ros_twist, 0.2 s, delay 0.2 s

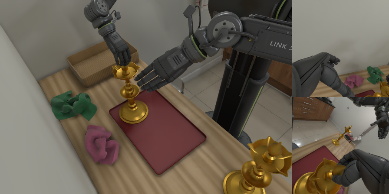R 528 -176 1176, 0 1 -100, -9 100 1, 24, tips 13 18 104, 18 55 106, 3 55 105, -10 49 102, -23 50 91. L 573 81 1320, 6 -64 -77, -100 -9 0, 81, tips 13 10 103, 18 -89 104, 3 -90 105, -11 -90 102, -24 -88 86. Base. Camera 815 431 1696, -34 -57 -75, -80 59 -8

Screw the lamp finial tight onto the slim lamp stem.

right_twist: {linear: {x: -0.003, y: -0.004, z: -0.012}, angular: {x: 0.00, y: 0.00, z: 0.00}}
right_gripper: {position: 0.009}
right_thumb: {thumb_x: 0.000, thumb_y: 0.000, thumb_z: 0.000}
right_index: {index_x: 0.000, index_y: 0.000, index_z: 0.000}
right_middle: {middle_x: 0.000, middle_y: 0.000, middle_z: 0.000}
right_ring: {ring_x: 0.000, ring_y: 0.000, ring_z: 0.000}
right_little: {little_x: 0.000, little_y: 0.000, little_z: 0.000}
left_twist: {linear: {x: 0.000, y: 0.000, z: 0.000}, angular: {x: 0.00, y: 0.00, z: 0.00}}
left_gripper: {position: 0.081}
left_thumb: {thumb_x: 0.000, thumb_y: 0.000, thumb_z: 0.000}
left_index: {index_x: 0.000, index_y: 0.000, index_z: 0.000}
left_middle: {middle_x: 0.000, middle_y: 0.000, middle_z: 0.000}
left_ring: {ring_x: 0.000, ring_y: 0.000, ring_z: 0.000}
left_little: {little_x: 0.000, little_y: 0.000, little_z: 0.000}
cmd_vel: {linear: {x: 0.000, y: 0.000}, angular: {z: 0.00}}
